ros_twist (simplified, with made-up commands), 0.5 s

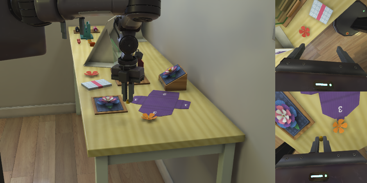R 389 -191 79, 1 -1 -100, 57 -82 1, 12. L 389 292 230, 0 0 -100, -93 -38 0, 102. Base. Camera -244 -1236 577, 51 78 -36, 84 -54 1

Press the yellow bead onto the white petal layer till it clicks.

right_twist: {linear: {x: -0.007, y: 0.222, z: -0.012}, angular: {x: 0.00, y: 0.01, z: -0.04}}
right_gripper: {position: 0.000}
left_twist: {linear: {x: 0.000, y: 0.001, z: 0.000}, angular: {x: 0.00, y: 0.00, z: 0.00}}
left_gripper: {position: 0.102}
cmd_vel: {linear: {x: 0.000, y: 0.000}, angular: {z: 0.000}}
